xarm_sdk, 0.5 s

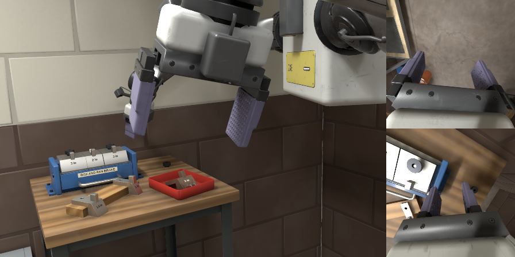R 515 -402 150, 27 -35 -90, -49 -85 18, 44. L 328 452 310, 28 -16 -95, -93 -30 -23, 94. Base. Camera 327 812 371, 0 -98 -18, -100 1 -5
right.set_servo_cartesian([515.1, -402.3, 150.4, 168.4, -23.3, -25.1])
right.set_gripper_position(394)
left.set_servo_cartesian([327.7, 451.7, 309.9, -166.5, -13.5, -75.5])
left.set_gripper_position(850)
base.move(0.0, 0.0, 0.0)

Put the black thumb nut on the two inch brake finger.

right.set_servo_cartesian([457.1, -447.2, 137.7, 171.2, -8.2, -10.9])
right.set_gripper_position(400)
left.set_servo_cartesian([327.7, 451.6, 310.0, -166.5, -13.5, -75.5])
base.move(-0.1, 0.1, 0.0)
